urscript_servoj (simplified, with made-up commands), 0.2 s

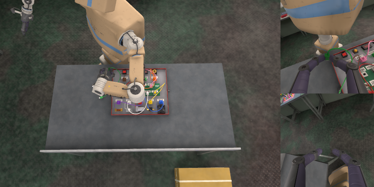R joints 136 58 -113 121 -73 -4 -77, 465 -350 284, 59 2 -80, -53 -74 -41, 27, tips 0 -22 146, 0 22 146. L joints 98 57 -99 119 -65 53 102, 201 197 187, -60 -55 -58, -56 81 -18, 8, tips 0 13 146, 0 -12 146. Torso joints 480. Base. Camera 438 808 1437, -22 -26 -94, -76 65 0
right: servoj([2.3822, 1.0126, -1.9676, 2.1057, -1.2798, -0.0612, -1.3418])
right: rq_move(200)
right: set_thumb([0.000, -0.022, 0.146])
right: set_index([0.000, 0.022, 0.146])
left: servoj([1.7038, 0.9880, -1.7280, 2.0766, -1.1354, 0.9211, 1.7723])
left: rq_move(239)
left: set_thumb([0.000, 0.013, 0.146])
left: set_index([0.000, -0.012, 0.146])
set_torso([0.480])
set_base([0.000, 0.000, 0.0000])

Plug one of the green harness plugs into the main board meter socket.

right: servoj([2.3815, 1.0111, -1.9680, 2.1049, -1.2801, -0.0621, -1.3411])
left: servoj([1.6562, 1.1026, -1.8059, 2.0545, -1.2027, 0.8978, 1.6525])
left: rq_move(255)
left: set_thumb([0.000, -0.004, 0.139])
left: set_index([0.000, 0.013, 0.134])
set_base([0.000, 0.000, 0.0003])
